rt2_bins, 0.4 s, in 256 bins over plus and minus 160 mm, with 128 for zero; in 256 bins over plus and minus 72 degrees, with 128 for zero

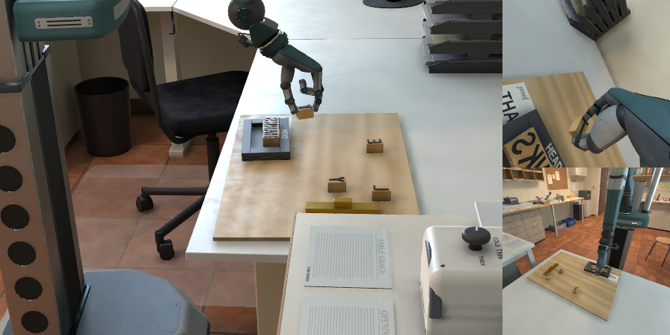R 526 -45 81, 3 -25 -97, 97 23 -3, 17, tips 15 25 124, 15 70 125, 7 45 66. Base. Camera 452 -1701 732, -2 90 -43, 100 1 -4

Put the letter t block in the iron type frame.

0 78 77 129 130 129 108 250 128 128 128 128 128 128 128 128 128 128 128 128
